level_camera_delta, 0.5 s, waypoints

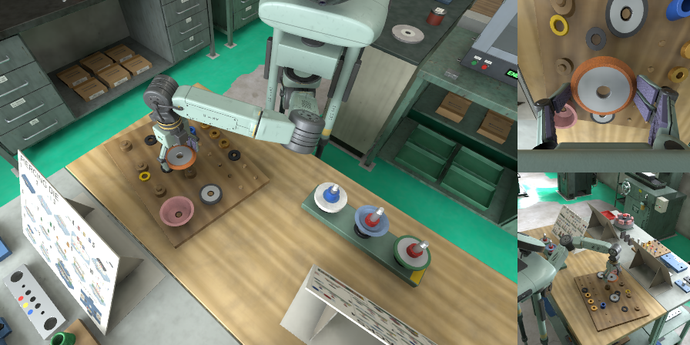R -215 706 539, -1 100 -1, 64 1 77, 98. Base. Camera 835, 4 82 57, 100 -5 0

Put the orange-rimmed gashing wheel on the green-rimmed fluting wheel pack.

R700467469501500499488 B500500500
